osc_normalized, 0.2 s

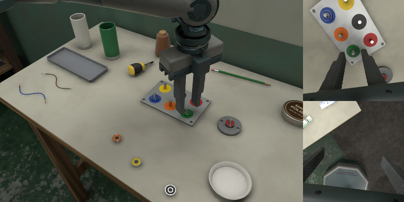R 710 4 1017, 0 0 -100, 0 -100 0, 128. L 621 590 844, 0 0 -100, 97 26 0, 36. Camera 453 177 1293, 13 70 -70, 97 -23 -5

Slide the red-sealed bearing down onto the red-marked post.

[0.000, 0.000, 0.000, 0.000, 0.000, 0.000, -1.00, 0.134, -0.096, 0.039, 0.000, 0.000, 0.000, 0.44]
